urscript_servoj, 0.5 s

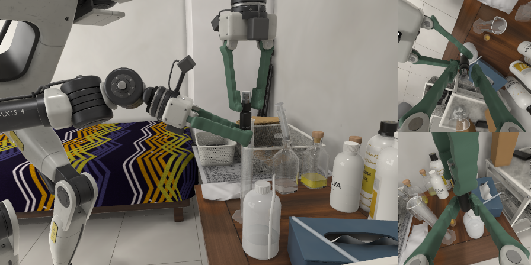R joints 67 -9 -58 81 13 -40 17, 685 226 258, 74 56 -39, 61 -80 1, 21. L joints 137 23 -102 75 -84 10 113, 690 228 324, 0 0 -100, 49 87 0, 29. Torso joints 235. Camera 966 -250 412, -62 74 -26, 77 64 -2
servoj([1.1628, -0.1518, -1.0161, 1.4080, 0.2198, -0.7059, 0.2905]) # right
rq_move(213) # right
servoj([2.3969, 0.3996, -1.7751, 1.3095, -1.4661, 0.1670, 1.9677]) # left
rq_move(195) # left
set_torso([0.235])

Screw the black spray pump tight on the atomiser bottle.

rq_move(255) # right
servoj([2.3950, 0.4005, -1.7724, 1.3065, -1.4666, 0.1682, 1.9684]) # left
rq_move(228) # left
